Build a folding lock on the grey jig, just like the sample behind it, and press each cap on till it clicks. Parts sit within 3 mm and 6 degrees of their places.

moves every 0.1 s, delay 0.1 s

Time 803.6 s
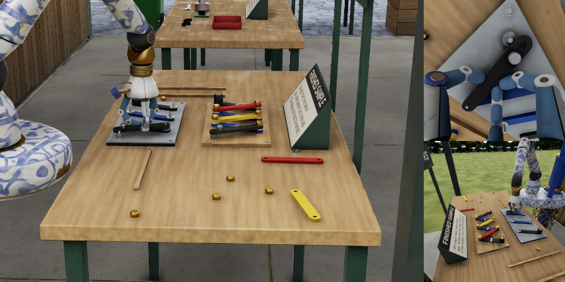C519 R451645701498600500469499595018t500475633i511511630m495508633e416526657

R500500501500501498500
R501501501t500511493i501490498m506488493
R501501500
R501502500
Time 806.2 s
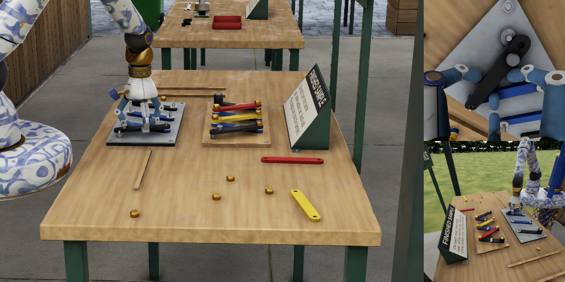C519 R451645702501600500470500595041t500471633i525514633m476514633e415525657

R499487499t500503499i499499499m501499499
R495488498500501500500t500501500i499500500m501500500
R491489497501502500500m500500501
R486492495501502500500m500500501
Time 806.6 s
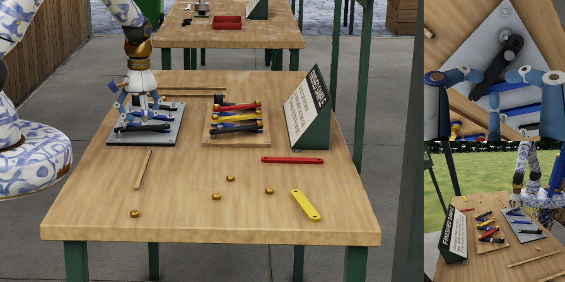C519 R450640702501600501471500596037t500474633i523513632m477513632e410521655

R483496493500502500500
R482499493500503501500
R483500494500503501500
R487500496500502500500
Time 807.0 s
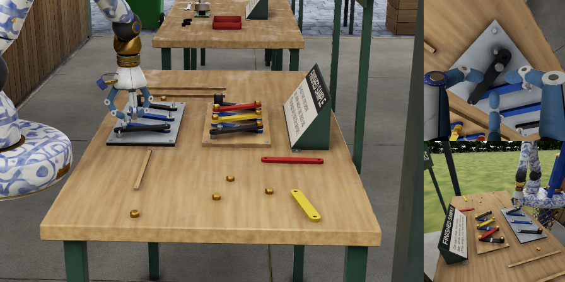C519 R443638699501600501475499597037t500473633i523513633m477513633e405518654

R492501497499501500500
R496501498
hold
hold
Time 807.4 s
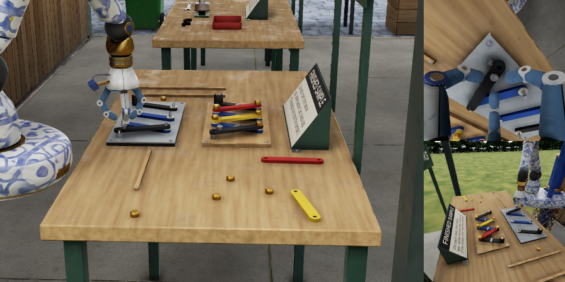C519 R440639697501600501477500597037t500473633i523513633m477513633e404517654

hold
R501506501t500502499i498499499m502499499
R501512502t500504498i495497497m506497497
R501512501t500502499i498499499m503499499
R500509500t500500501i501500501m500500501
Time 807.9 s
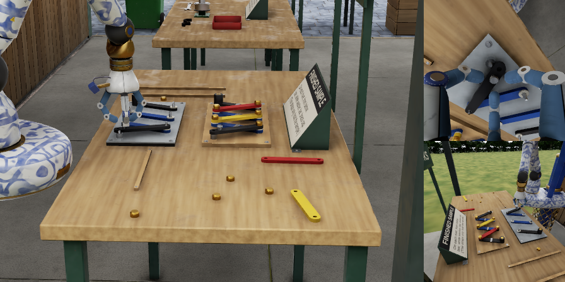C519 R440642698501600501476500597031t500476632i520512631m480512632e407519655

R500505500t500499501m498501501
Rm498501501
hold
hold
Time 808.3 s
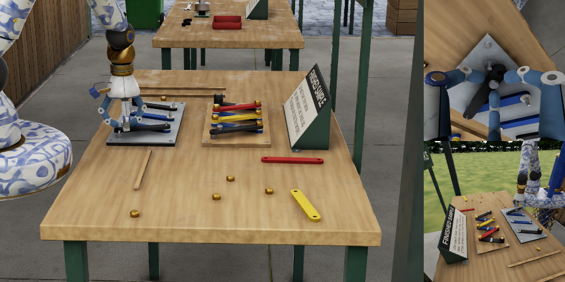C519 R440644698501600501476500597034t500475633i522512633m479512633e407520656

R500500499t500506500i496498500m504497500
R499500498
Ri496497500m504497500
Rt500503500i496497500m505498500
Rt500503500i496497500m505498500
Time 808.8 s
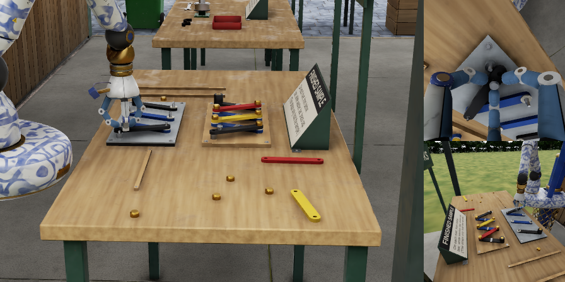C519 R440644697501600501476500597024t500481633i518510633m483510633e407520655

Rt500503500i495498500m505498500
Rt500504500i495498500m504497500
Rt500504500i495498500m504497500
Rt500504500i496497500m500499500
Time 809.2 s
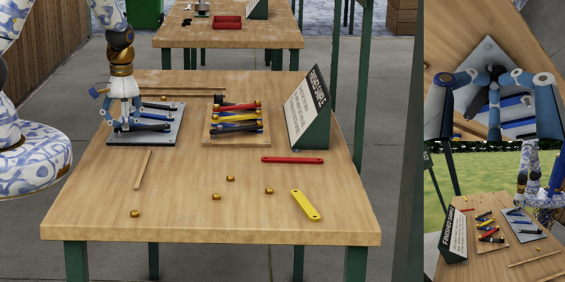C519 R440644697501600501476500597014t500485633i513508633m487508633e407520655

Rt500502500i498499500
Rt500502498i496498497m505497496
Rt500504496i493496494m509495494
R500499500500500501500m510495494
R500497500500500502500m508495495
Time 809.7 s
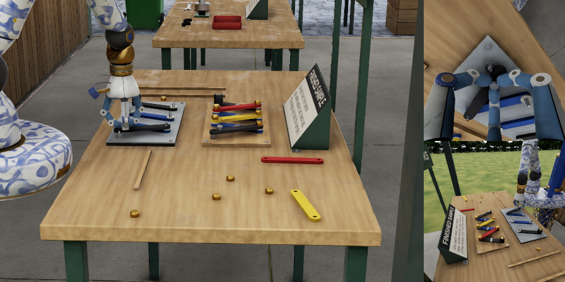C519 R440644697501600501476500597011t500486632i511507632m488507632e407520655

R500496499500500503500t500504497
R500495500500500503500
R500495500500500503500
R500496500499500502500
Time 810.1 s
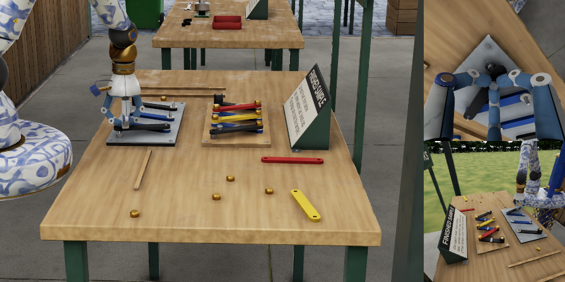C519 R440642698497600500476499597010t500486632i511506632m488506632e408520654

hold
R500499500500500501500
hold
hold
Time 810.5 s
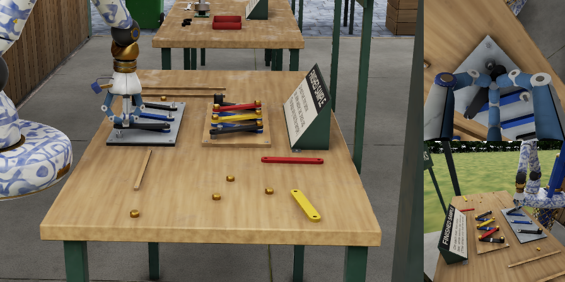C519 R440642697495600500477499597010t500486632i511506632m488506632e409520654

hold
hold
hold
R500499498500498500500
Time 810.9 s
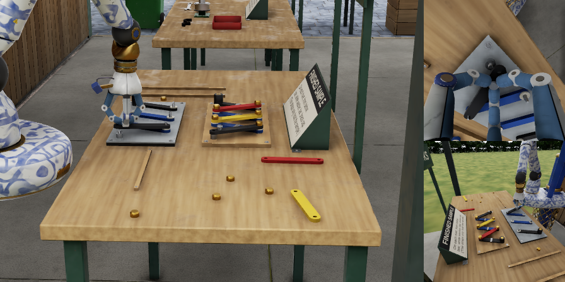C519 R440642697494600500477499597010t500486632i511506632m488506632e409520654

R501500496500496500500
R501500495500495500500
R501500495500495500500
R502500495500495499500
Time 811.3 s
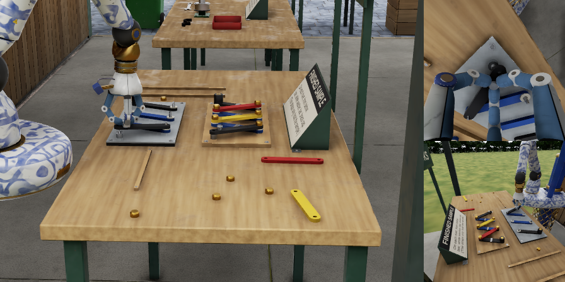C519 R440642696494600499471499596010t500486632i511506632m488506632e409520653

R502500496500496499500
R501500497500497500500
R500500499
hold
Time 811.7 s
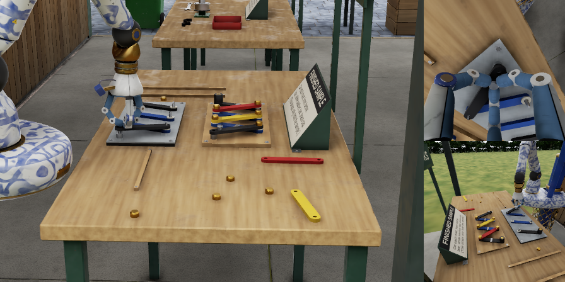C519 R441642694495600499466499594010t500486632i511506632m489506632e409520652

hold
R500500500500500499500
R500501500500500498500
R499502500501500498500
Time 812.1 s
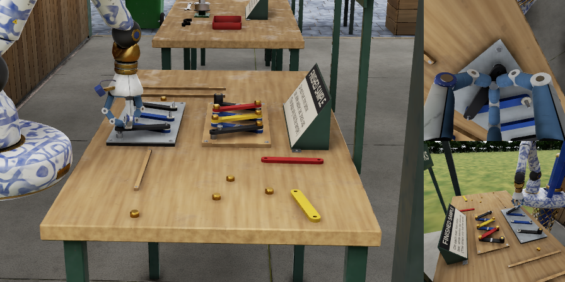C519 R441643694496600499466500594010t500486632i511506632m489506632e409520653

R499503500501500498500
R500503500500500498500
R500502500500500497500
R499502500
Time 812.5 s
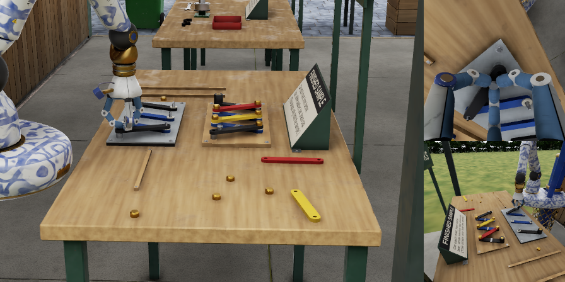C519 R441644695499600500466500594010t500486632i511506632m489506632e408520653

R499501500501500499500
hold
hold
Rt500503498i495498497m505497496
Rt500501499i498499499m502499499
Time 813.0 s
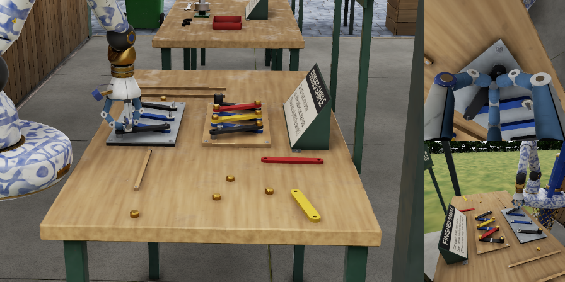C519 R441644695501600501466499594011t500485632i511506632m488507632e408520653

Rt500499500i501500500m499500500
Rt500499500i501501500m499501500
Rt500498500i502501500m499501500
Rt500498500i502501500m498501500
Rt500494500i506503500m494503500
Rt500492500i508505500m492505500
hold
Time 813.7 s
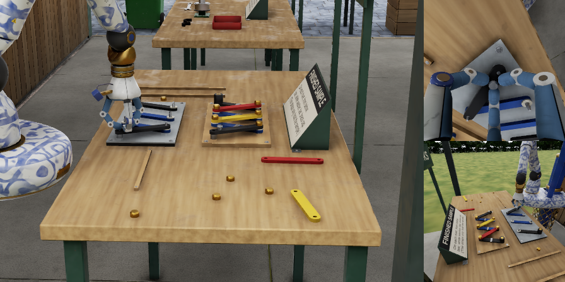C519 R441644695501600501466499594020t500481632i515508632m484509633e408520653

hold
hold
hold
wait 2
R500491499t500498501i503502501m498501500
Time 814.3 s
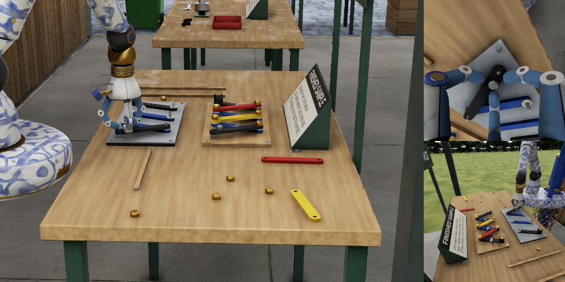C519 R441644695501600501466499594033t500475632i521512632m479512633e408520653

R503481498500501499500t500496501i504503501m496502500
R514479494500504498500t500496500i504502500
R527483488500507498500
R539487483500509498500
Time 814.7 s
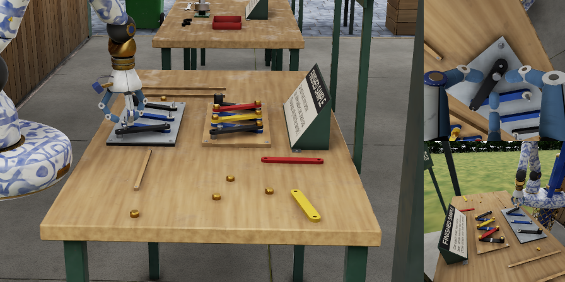C519 R443638694502600501468500595039t500472633i524514633m476514633e404517651

R545491480500511497500
R548494478500513496500
R550496477500514495500
R550497478500515494500
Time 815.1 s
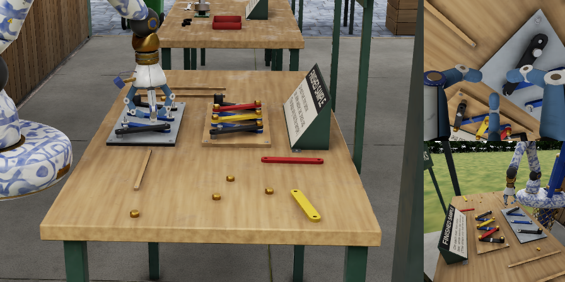C519 R465633685507600501486500599042t500471632i525514632m475514633e411520647

R550498478501515494500
R550500478501515494500
R550501477501515494500
R549502478501515494500
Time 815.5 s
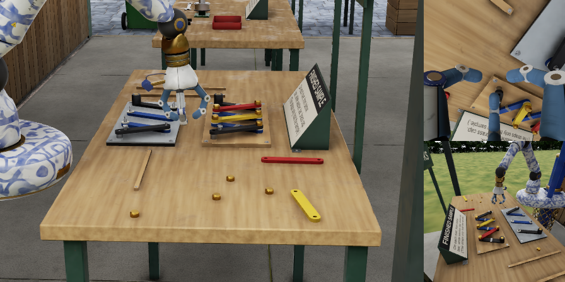C519 R487633676514599500509499600042t500471632i525514632m475514633e420526646

R549503478502515494500
R550504479503515494500
R550505478503515494500
R549507479502514494500
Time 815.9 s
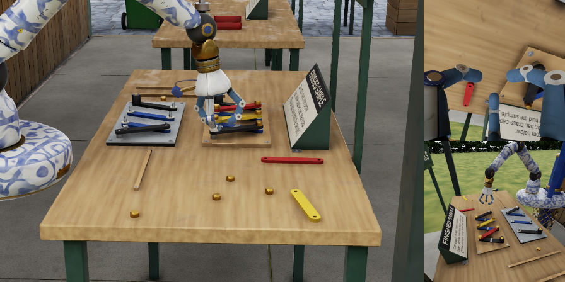C519 R509634667521598500531494595042t500471632i525514632m475514633e430536644

R547509479502513494500
R543510482502512495500
R538511484502510495500
R531513488502507496500
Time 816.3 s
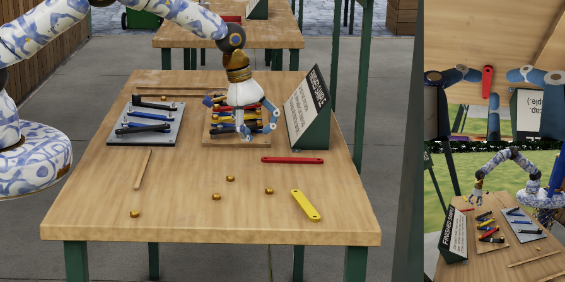C519 R529638659526596498547488587042t500471632i525514632m475514633e440549644

R523514491502505497500
R515513495501504497500
R508511498500503498500
R503506500
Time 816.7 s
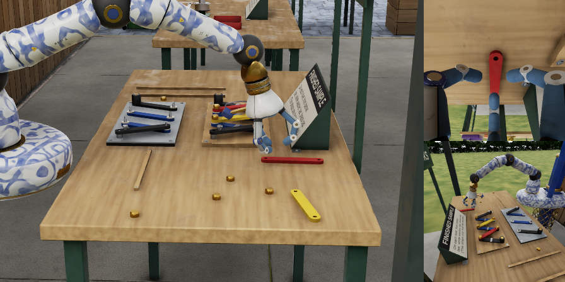C519 R538643656529596499553485583042t500471632i525514632m475514633e444556643

hold
hold
hold
R500500500
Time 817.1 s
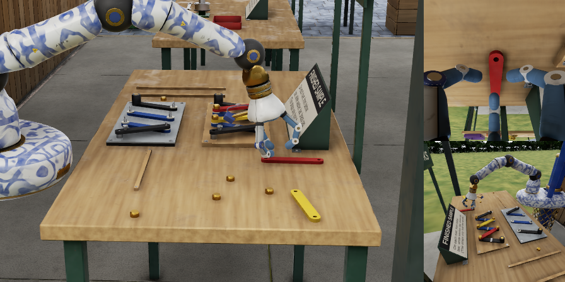C519 R539644656530595498554485583042t500471632i525514632m475514633e445558644

R500501500
R500508501500500499500
R500514503
R500515502
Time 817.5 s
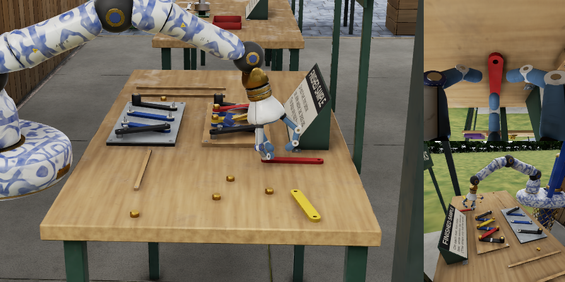C519 R539647656531595498554484583042t500471632i525514632m475514633e445558644

R500512500
R499507499
R499503500
hold
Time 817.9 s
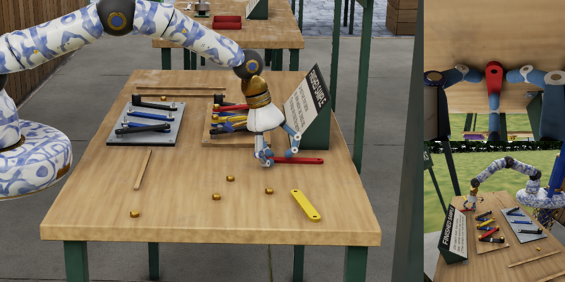C519 R539650656531595498554484583041t500472632i524515632m475514633e446560644

R500502500501501500500t500499501i501500501
Rt500499502
Rt500503502i499499501m503499500
Rt500509501i494496501m508496500
Rt500505501m506497500
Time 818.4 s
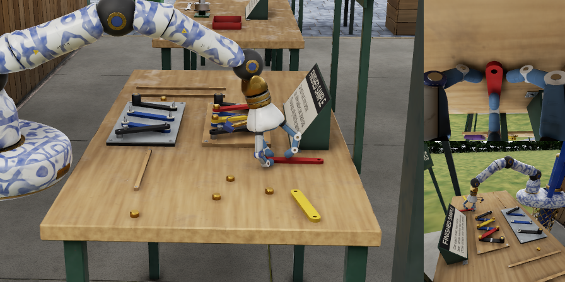C519 R539650656531595499554484582039t500473632i524514632m476514633e446560644

Rt500502499i496497498m504497498
Rt500504497i492495495m508495494
Rt500507496i490494493m510494493
Ri491495495
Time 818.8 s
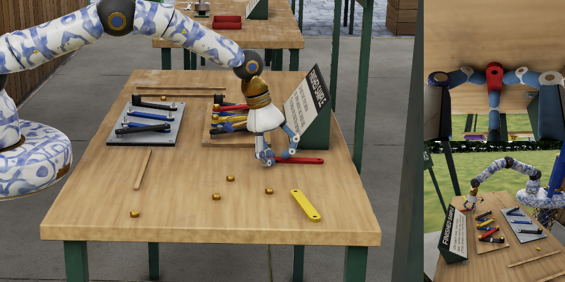C519 R539651656531595499554484582025t500479631i518511631m484509630e446560644

Ri491493495m505497498
Rt500507498m503499500
Rt500505499i494491496m500500502
Rt500503500i497493498m497502503
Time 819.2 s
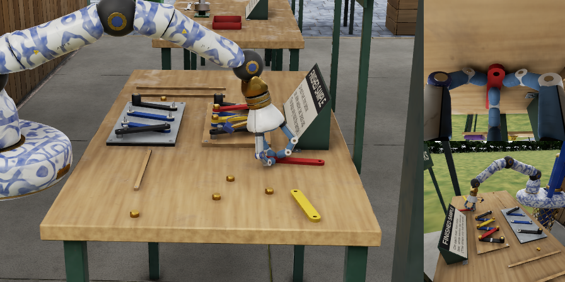C519 R539651656531595499554484582018t500481631i516513631m491505627e446560644

Rt500503499i496492497m497501502
Rt500504498i495491496m499500501
R499501500t500506497i493490494m502499498
R497501500i492489493m504498498
